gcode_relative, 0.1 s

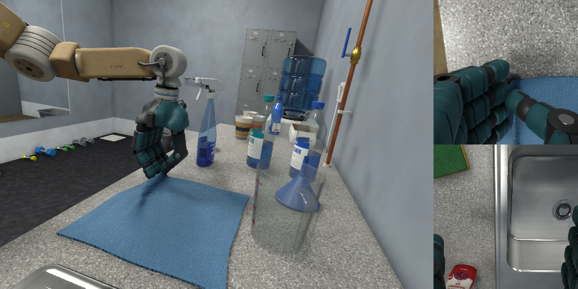R 662 -240 198, 0 0 -100, 0 100 0, 156, tips 0 -96 181, 43 93 184, 14 93 184, -14 93 184, -43 93 184. L 471 586 47, -6 3 -100, 100 3 -6, 0, tips 0 13 180, 43 -6 184, 14 -6 184, -14 -6 184, -43 -6 184. Camera 765 64 292, -25 92 -28, 95 29 10

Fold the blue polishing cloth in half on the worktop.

T1 G91 G1 X-0.1 Y-0.7 Z-0.1
T2 G91 G1 X8.3 Y0.3 Z12.4 A0.7 B-0.9 C-0.1 S0.0
